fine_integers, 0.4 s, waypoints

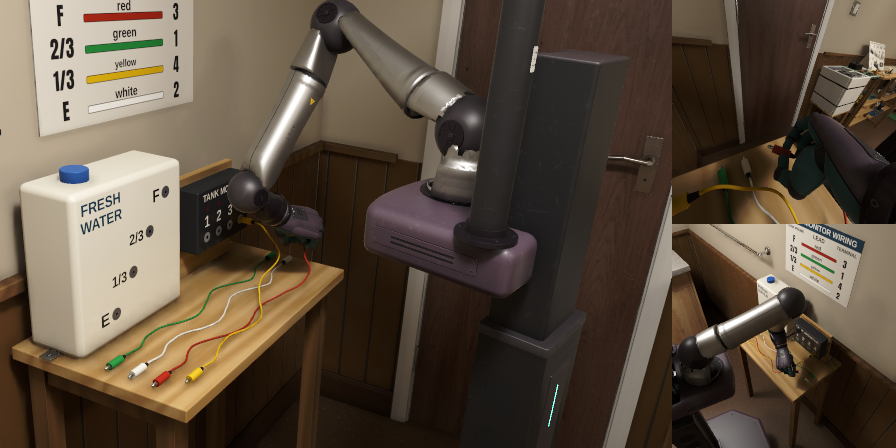R 429 -28 871, 32 -37 -87, -54 -83 15, 0, tips 18 36 105, 19 58 107, 7 45 63, -10 42 56, -22 41 51. Base. Camera -423 996 1420, 56 -75 -35, -78 -62 8
42881,-2756,87094,26936,-7431,6115,0,1794,3634,10523,1851,5782,10723,661,4482,6255,-1020,4192,5631,-2176,4141,5088,0,0,0

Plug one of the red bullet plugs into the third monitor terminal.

44604,723,89244,27660,-2752,6147,40,1967,4756,9922,2055,4582,10059,663,4452,6256,-1058,4182,5666,-2150,4184,5035,-1,-1,0
